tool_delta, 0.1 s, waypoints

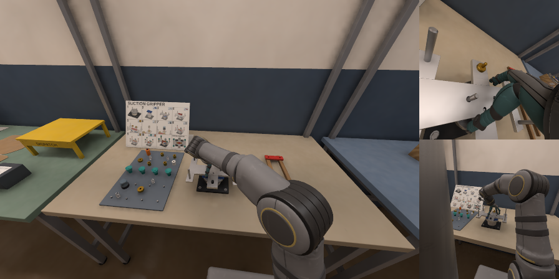R 24 480 454, -2 100 -2, 71 3 71, 81, tips 13 -14 101, 18 90 104, 3 92 104. Base. Camera 563, 0 57 82, 100 0 0

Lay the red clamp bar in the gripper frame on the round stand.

R500500485499500499500t502501501i500502499m500499500 B500500500
